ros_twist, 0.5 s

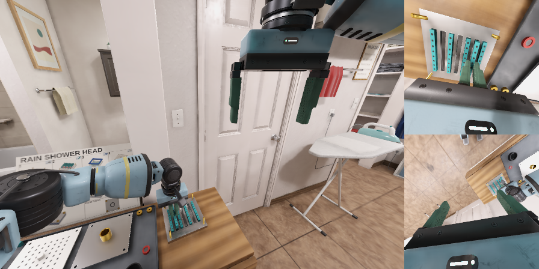R 419 -106 487, 0 0 -100, 0 100 0, 110. L 571 130 47, 1 0 -100, -42 91 0, 8. Base. Camera 181 3 543, 93 3 -36, 3 -100 0

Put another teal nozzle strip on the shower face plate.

right_twist: {linear: {x: 0.000, y: 0.000, z: 0.000}, angular: {x: 0.00, y: 0.00, z: 0.00}}
right_gripper: {position: 0.110}
left_twist: {linear: {x: 0.000, y: 0.001, z: -0.025}, angular: {x: 0.00, y: 0.00, z: 0.00}}
left_gripper: {position: 0.000}
cmd_vel: {linear: {x: 0.000, y: 0.000}, angular: {z: 0.000}}
